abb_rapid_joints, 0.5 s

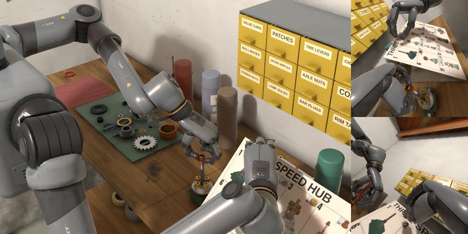R joints -11 22 41 120 109 -71 -57, 472 -359 1131, 62 55 -56, 40 39 83, 12, tips 17 32 124, 25 61 124, 6 61 124, -14 61 121. L joints 88 27 -93 109 49 -47 62, 453 -197 1036, 1 0 -100, -56 83 -1, 6, tips 17 -30 107, 25 -60 109, 6 -45 67, -13 -41 60. Torso joints 756. Base. Camera -139 -918 1780, 48 68 -54, 80 -60 -5
T_ROB_R: MoveAbsJ [-10.5,21.8,40.6,120.1,109.1,-71.1,-56.7], vmax, fine, tool0;
T_ROB_R: g_MoveTo 12.5;
T_ROB_R: Set_thumb [16.7,32.3,123.6];
T_ROB_R: Set_index [24.8,61.2,124.5];
T_ROB_R: Set_middle [5.6,61.4,124.3];
T_ROB_R: Set_ring [-13.9,61.4,121.3];
T_ROB_L: MoveAbsJ [87.9,27.2,-92.9,108.6,49.4,-47.2,62.0], vmax, fine, tool0;
T_ROB_L: g_MoveTo 6.3;
T_ROB_L: Set_thumb [17.1,-29.5,107.2];
T_ROB_L: Set_index [25.1,-60.0,109.4];
T_ROB_L: Set_middle [5.6,-44.6,67.0];
T_ROB_L: Set_ring [-13.4,-41.3,59.5];
Set_torso [755.6];
Set_base [0.0,0.0,0.0];

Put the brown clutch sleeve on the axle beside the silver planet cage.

T_ROB_R: Set_thumb [17.1,31.9,123.3];
T_ROB_R: Set_index [24.7,61.4,124.5];
T_ROB_R: Set_middle [5.6,60.7,124.6];
T_ROB_R: Set_ring [-13.9,61.3,121.3];
T_ROB_L: MoveAbsJ [84.2,25.4,-94.9,106.3,44.5,-46.0,63.0], vmax, fine, tool0;
T_ROB_L: g_MoveTo 2.7;
T_ROB_L: Set_thumb [17.9,-31.8,106.7];
T_ROB_L: Set_index [25.0,-57.2,108.0];
T_ROB_L: Set_middle [5.6,-44.6,66.9];
T_ROB_L: Set_ring [-13.3,-41.3,59.4];
